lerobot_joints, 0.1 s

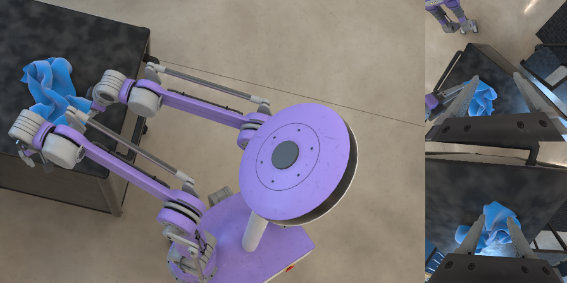R joints -38 23 90 -3 64 -6, 479 217 1021, 24 23 -94, -69 72 0, 50. L joints 32 5 69 4 83 -32, 367 402 1159, 0 0 -100, 0 100 0, 80. Torso joints 282. Camera -129 363 2676, 19 -24 -95, -53 -84 10
{"right_j1.pos": -37.8, "right_j2.pos": 23.0, "right_j3.pos": 90.2, "right_j4.pos": -2.9, "right_j5.pos": 64.2, "right_j6.pos": -6.3, "right_grip.pos": 63, "left_j1.pos": 32.0, "left_j2.pos": 4.8, "left_j3.pos": 68.6, "left_j4.pos": 4.3, "left_j5.pos": 83.1, "left_j6.pos": -32.3, "left_grip.pos": 100, "t1.pos": 281.6}

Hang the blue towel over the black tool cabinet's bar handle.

{"right_j1.pos": -37.6, "right_j2.pos": 23.2, "right_j3.pos": 90.7, "right_j4.pos": -2.2, "right_j5.pos": 63.9, "right_j6.pos": -7.6, "right_grip.pos": 63, "left_j1.pos": 32.0, "left_j2.pos": 4.8, "left_j3.pos": 68.6, "left_j4.pos": 4.3, "left_j5.pos": 83.1, "left_j6.pos": -32.3, "left_grip.pos": 100, "t1.pos": 281.6}
